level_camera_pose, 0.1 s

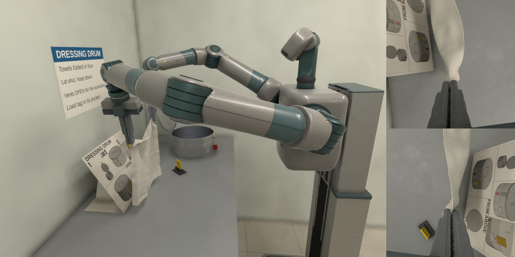R -210 305 1132, -3 98 -21, -99 0 14, 2. L -249 306 841, 2 98 21, 99 1 -13, 2. Base. Camera 667, -1 31 95, 100 4 0
R447576533497598479401500514002 L438576460502598521599501487002 B500500500

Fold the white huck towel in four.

R458584532497598479401500514000 L448584458502598521599500486000
